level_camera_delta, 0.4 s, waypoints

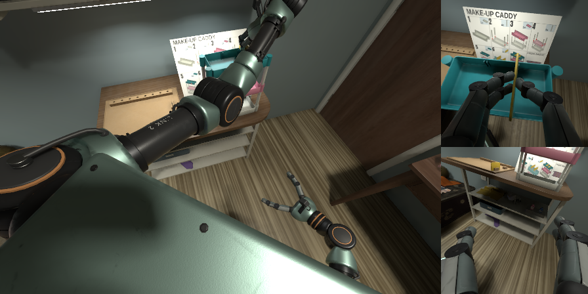R 232 641 190, -55 35 76, 74 -23 63, 126, tips 0 -75 146, 12 74 147, -12 74 147. L 101 329 665, -30 74 60, 91 4 41, 0, tips 0 8 144, 12 -7 146, -12 -7 146. Base. Camera 677, 0 86 52, 100 0 0

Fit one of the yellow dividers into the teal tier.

R500500500500500500500 L500507499t500481490i500515493m500515492 B500500500
